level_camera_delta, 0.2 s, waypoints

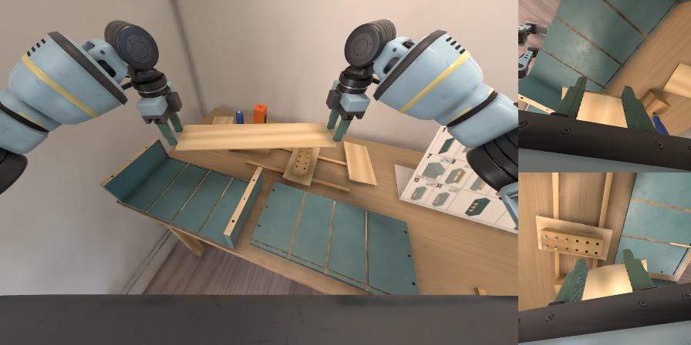R 218 306 414, 0 100 -1, 4 -1 -100, 50. L -236 305 396, 2 100 0, -4 0 100, 50. Base. Head 0 50. Camera 562, 0 77 64, 100 0 0

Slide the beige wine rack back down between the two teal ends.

R444498486501505505501 L469497508500508496499 B500500500
